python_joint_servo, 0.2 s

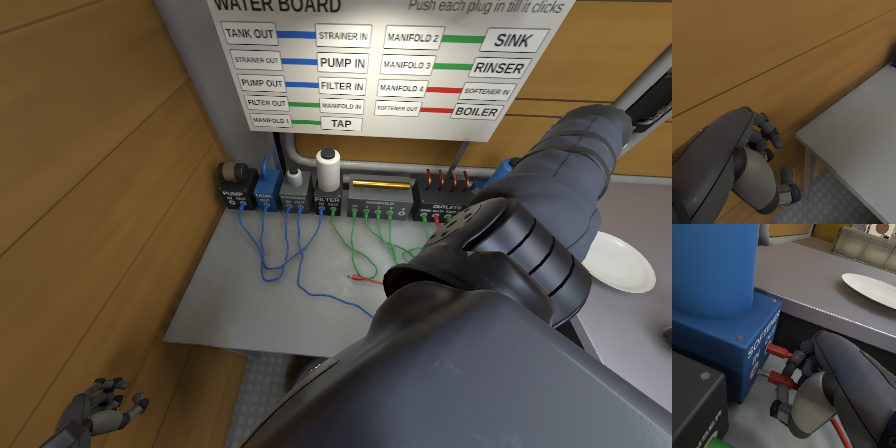R joints 20 92 -104 88 26 -49 -157, 69 -757 34, 19 -40 -90, -71 -68 15, 3, tips 18 34 106, 18 58 108, 7 45 62, -10 43 56, -22 41 51. L joints -32 37 5 139 23 -56 59, 369 242 152, 18 -46 -87, -93 -36 0, 14, tips 17 -27 106, 17 -67 108, 7 -43 75, -10 -40 66, -22 -39 59. Torso joints 801. Base. Head -43 54. Camera 104 -50 702, 43 -40 -81, -68 -73 0
right.servo_j([0.343, 1.609, -1.820, 1.532, 0.447, -0.863, -2.735])
right.gripper.move(0.003)
right.move_thumb(0.018, 0.034, 0.106)
right.move_index(0.018, 0.058, 0.108)
right.move_middle(0.007, 0.045, 0.062)
right.move_ring(-0.010, 0.043, 0.056)
right.move_little(-0.022, 0.041, 0.051)
left.servo_j([-0.560, 0.650, 0.085, 2.432, 0.408, -0.984, 1.030])
left.gripper.move(0.014)
left.move_thumb(0.017, -0.027, 0.106)
left.move_index(0.017, -0.067, 0.108)
left.move_middle(0.007, -0.043, 0.075)
left.move_ring(-0.010, -0.040, 0.066)
left.move_little(-0.022, -0.039, 0.059)
torso.move(0.801)
base.move(0.000, 0.000, 0.000)
head.move(-0.753, 0.948)

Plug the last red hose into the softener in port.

right.servo_j([0.347, 1.607, -1.812, 1.515, 0.461, -0.856, -2.758])
right.gripper.move(0.000)
right.move_thumb(0.018, 0.037, 0.104)
right.move_index(0.019, 0.052, 0.105)
right.move_middle(0.007, 0.045, 0.063)
right.move_ring(-0.011, 0.042, 0.056)
right.move_little(-0.021, 0.041, 0.051)
left.move_index(0.017, -0.066, 0.108)
left.move_little(-0.021, -0.039, 0.059)
head.move(-0.750, 0.948)
